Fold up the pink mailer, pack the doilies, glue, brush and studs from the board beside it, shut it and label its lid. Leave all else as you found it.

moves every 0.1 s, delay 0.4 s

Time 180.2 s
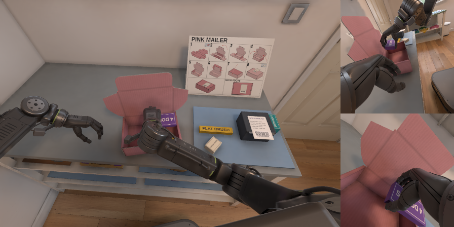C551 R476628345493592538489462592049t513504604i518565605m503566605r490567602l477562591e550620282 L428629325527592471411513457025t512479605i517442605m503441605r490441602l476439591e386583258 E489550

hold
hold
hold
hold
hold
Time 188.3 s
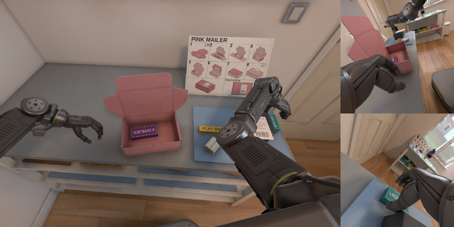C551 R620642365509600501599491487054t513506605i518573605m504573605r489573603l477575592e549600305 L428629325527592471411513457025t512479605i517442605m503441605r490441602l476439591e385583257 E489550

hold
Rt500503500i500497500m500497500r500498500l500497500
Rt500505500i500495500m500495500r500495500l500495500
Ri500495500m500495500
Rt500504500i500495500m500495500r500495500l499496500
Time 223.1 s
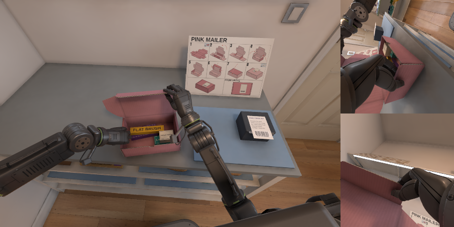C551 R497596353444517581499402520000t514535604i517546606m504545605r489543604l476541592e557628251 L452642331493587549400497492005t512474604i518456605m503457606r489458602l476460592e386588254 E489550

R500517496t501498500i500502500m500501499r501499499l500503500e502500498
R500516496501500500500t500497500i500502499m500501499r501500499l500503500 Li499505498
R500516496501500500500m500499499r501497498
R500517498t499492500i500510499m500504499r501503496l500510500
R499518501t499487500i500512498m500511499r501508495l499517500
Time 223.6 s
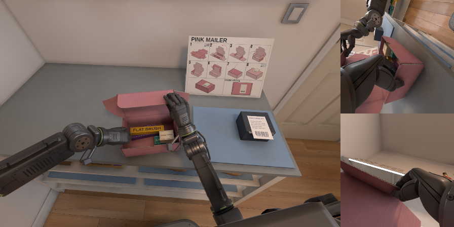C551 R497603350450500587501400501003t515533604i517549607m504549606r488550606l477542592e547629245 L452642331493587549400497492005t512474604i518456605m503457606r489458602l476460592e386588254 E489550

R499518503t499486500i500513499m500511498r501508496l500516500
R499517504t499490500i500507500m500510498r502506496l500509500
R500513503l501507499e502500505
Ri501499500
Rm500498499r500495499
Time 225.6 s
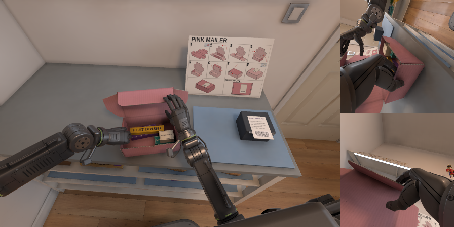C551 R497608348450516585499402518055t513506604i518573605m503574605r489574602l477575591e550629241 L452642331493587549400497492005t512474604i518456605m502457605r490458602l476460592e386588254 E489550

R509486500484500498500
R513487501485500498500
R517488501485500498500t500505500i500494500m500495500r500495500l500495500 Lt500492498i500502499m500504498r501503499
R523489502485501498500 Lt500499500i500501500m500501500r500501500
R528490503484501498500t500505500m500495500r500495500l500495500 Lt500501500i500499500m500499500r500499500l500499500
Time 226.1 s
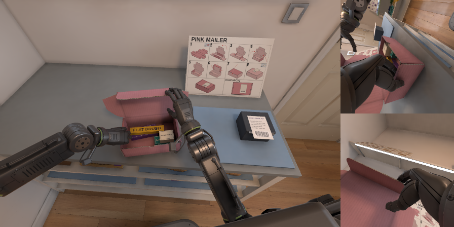C551 R499602348451537579496409540057t513504604i518574605m504575605r489575602l477576591e555629241 L452642331493587549400497492005t512474604i517455605m504457606r489457602l476460592e386588254 E489550

R533490503484500498500m500499500 Lt500501500i500498500m500498500r500498500l500498500
R536491504484500498500t500508500i500495500m500498500 Lt500502500i500497500m500498500r500497500l500497500
R538492504484500498500t500501500i500500501 Lt500503500i500497500m500497500r500497500l500496500
R533493504486500499500t500504500i500498500r500494500l500495500 L499489497t500504500i500494500m500495500r500495500l500495500
R523495505488500501500t500501500i500498500m500498500r500498500l500498500 L496470494t500508500i500489500m500490499r500489500l500485500
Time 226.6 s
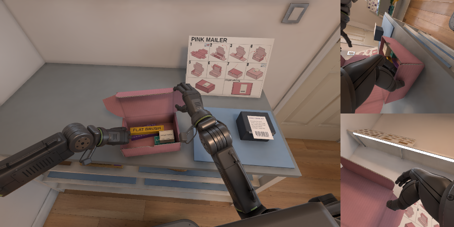C551 R507598349453555569494420560047t513509604i517569605m504570605r489570602l477571592e563628248 L452642331493587549400497492008t512475605i517455605m504455606r489456602l476460592e386588254 E489550

R512496505491500503500t500504500i500495500m500495500r500495500l500495500 L492459494498497498500t500505500i500490500m500490499l500483500
R506498505492500504500t500504500i500495500r500495500l500495500 L488462497495492495500t500502500m500491500r501492500
R503499505492499504500t500504500i500496500m500495500 L486472501493487492500t501499500m500495500r500494500l501493500
R503500506492499504500t500503500i500497500m500495500r500496500 L484480504491483490500i501499500
R504499506492500505500i500499500m500499500 L484483506490481490500r500498500
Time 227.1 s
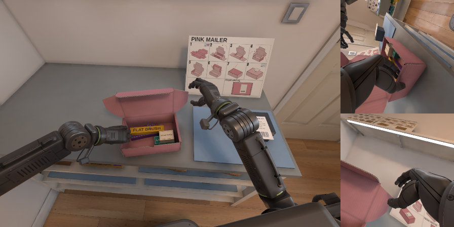C551 R520596351452569555493435576039t513514604i517564605m504567605r489566602l477567592e578623257 L451635330493587549400497491025t512482605i517443605m504445605r489445602l476445592e383585252 E489550

R504499506492500505500t500508499i500496500m500499500r500499500 L484484506490481490500t500499500
R504499505492500505500t500501500i500499500 L484485506490481490500
R504499506492499505500t500506499i500496500m500497500 L484485505490481489500e495491497
R504499506492500505500t500497500i500501500m500498500 L484485505490481489500
R504499506493500504500 L484485505490481490500
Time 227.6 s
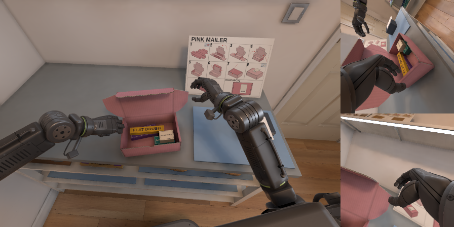C551 R521596353447571546497444583028t513520604i517560605m504562605r489560602l477562592e579621262 L444625331495593536405507469028t513481605i518441605m504441605r489440602l477438592e381581250 E489550

R504499505493500504500 L484485506490481490500
R504499505492499505500 L484485506490481490500
R504499505492499505500 L484486506490481490500
R504500506492499505500 L484486505490481490500
R504500506492500504500 L484486506490481489500
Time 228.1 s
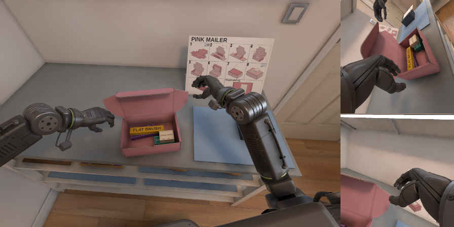C551 R523596355443572539499453588026t513520604i517559605m504559605r489560602l477562592e579620266 L439620333501597523417513445028t513481605i518441605m504441605r489440602l477438592e379578249 E489550

R504499506492500505500 L485486506491482488500
R504499505492500505500 L486487507491482488500
R503499505493500505500 L487487507491483487500
R503499505493499504500 L488488508492483487500
R503500505492499504500 L490489509492484486500
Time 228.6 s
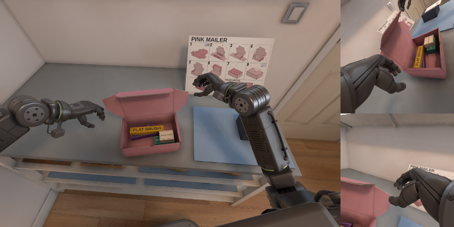C551 R524596358437572529502464593027t513519604i517559605m504559605r489560602l477562592e580618271 L431614336513599509440515421028t513481605i518441605m504441605r489440602l477438592e378576248 E489550

R504499506492499505500 L491490510493484485500
R504500506492500505500 L493490510493484484500
R504499506492500505500 L494491511494485484500
R504499505492500504500e506492509 L495491511495485483500
R504500505492500504500e509490509 L496492512496486482500
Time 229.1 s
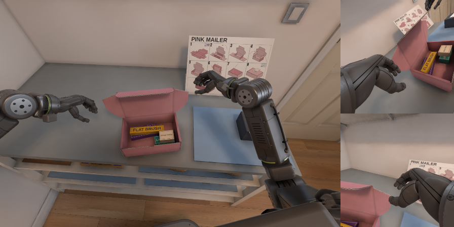C551 R525595360432571521503474597027t513519604i517559605m504559605r489560602l477562592e580617274 L427610339529596502462514409028t513481605i518441605m504441605r489440602l477438592e377575248 E489550

R504500505493500505500e511489509 L497493512496485482500
R503501505493500505500e508492508 L498493513496486482500
R501503505494499504500 L498493513496486481500
R498507505495499503500 L500494513497486482500
R495511504496500502500 L502494513497484483500
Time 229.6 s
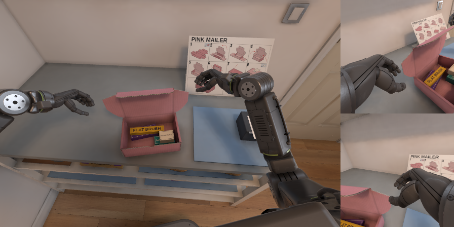C551 R526596362428568512504486599027t513519604i517559605m504559605r489560602l477562592e581615277 L426606344551586503486512402028t513481605i518441605m504441605r489440602l477438592e378576248 E489550

R491516503 L510497513498482487500
R489519503 L520500514499480491500
R490517502 L523501513500483495500e505503510
R494511501 L518500508501489498500e504502508
Le502500505
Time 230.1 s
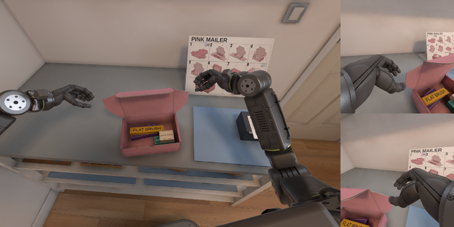C551 R525599365424565506504494600027t513519604i517559605m504559605r489560602l477562592e582613280 L426603350570570513512507401028t513481605i518441605m504441605r489440602l477438592e379578249 E489550

hold
hold
R500499499
hold
hold
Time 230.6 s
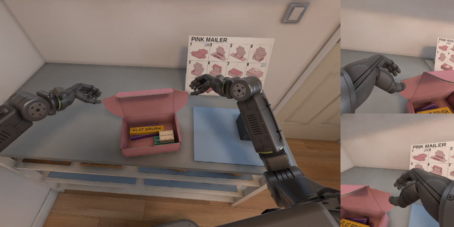C551 R522604366424565506504495600027t513519604i517559605m504559605r489560602l477562592e580614279 L432603354570567524528506404028t513481605i518441605m504441605r489440602l477438592e380579251 E489550

hold
R501498499 L501499498
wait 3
R494505499 L506505500
R488510498 L511510501
R483514497 L515514501
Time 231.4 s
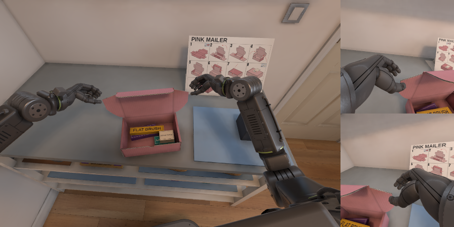C551 R522603366424565506504495600027t513519604i517559605m504559605r489560602l477562592e580614279 L432603354570567525528506404028t513481605i518441605m504441605r489440602l477438592e380579251 E489550

R482515497 L517515501
R481516496 L517515501
R482515496 L517514501
R487510497 L511510501
hold
R498501499
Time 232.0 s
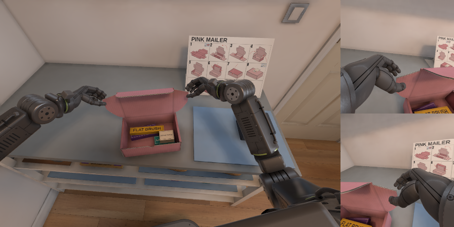C551 R517608365424565506504495600027t513519604i517559605m504559605r489560602l477562592e576617277 L437608355570567524528506404028t513481605i518441605m504441605r489440602l477438592e383583253 E489550

Rt500502500i500498500m500498500r500497500l500497500 L501500499t500497500i500503500m500503500r500503500l500502500
Rt500504500i500496500m500496500r500495500l500495500 Lt500494500i500505500m500505500r500506500l500505500
Ri500496500m500496500r500495500l500495500 Lm500505500
Rt500503500i500496500m500495500r500495500l500495500 Lt500495500i500505500m500505500r500506500l500505500
Rt500503500i500496500m500496500r500495500l500495500 Lt500495500i500505500m500505500r500506500l500505500
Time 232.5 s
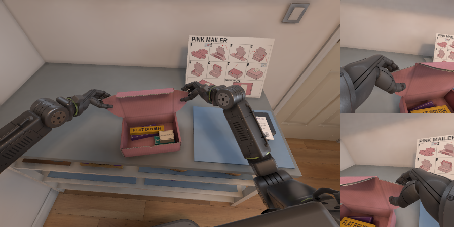C551 R512611365424565506504495600027t513519604i517559605m504559605r489560602l477562592e574618277 L441611355570567524528506404028t513481605i518441605m504441605r489440602l477438592e384585254 E489550

Rt500503500i500496500m500495500r500495500l500495500 Lt500495500i500505500m500505500r500506500l500505500
Rt500503500i500495500m500495500r500495500l500495500 Lt500495500i500505500m500505500r500506500l500505500
Rt500503500i500495500m500495500r500495500l500495500 Lt500495500i500505500m500505500r500506500l500505500
Rt500503500i500495500m500495500r500495500l500495500 Lt500495500i500505500m500505500r500506500l500505500
Rt499504500i500495500m500495500r500494500l500495500 Lt500495500i500506500m500505500r500503499l500505500
